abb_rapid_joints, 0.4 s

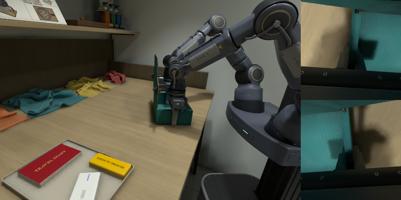R joints -8 41 -2 91 -24 52 21, 513 -173 22, 1 0 -100, 2 -100 0, 10. L joints -19 48 0 86 -23 54 35, 510 57 19, 1 0 -100, 1 -100 0, 9. Torso joints 451. Base. Camera 636 689 363, -3 -93 -36, -100 1 4
T_ROB_R: MoveAbsJ [-7.6,40.7,-1.9,91.0,-24.2,52.5,20.6], vmax, fine, tool0;
T_ROB_R: g_MoveTo 9.7;
T_ROB_L: MoveAbsJ [-19.4,48.2,-0.4,86.3,-23.2,54.3,34.8], vmax, fine, tool0;
T_ROB_L: g_MoveTo 9.1;
Set_torso [451.5];
Set_base [0.0,0.0,0.0];

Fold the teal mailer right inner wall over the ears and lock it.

T_ROB_R: MoveAbsJ [-7.3,41.9,-1.9,90.9,-24.0,51.9,20.7], vmax, fine, tool0;
T_ROB_R: g_MoveTo 5.9;
T_ROB_L: MoveAbsJ [-19.2,48.8,-0.6,86.5,-23.4,53.9,34.8], vmax, fine, tool0;
T_ROB_L: g_MoveTo 0.0;
Set_torso [450.2];
Set_base [0.1,0.1,0.0];
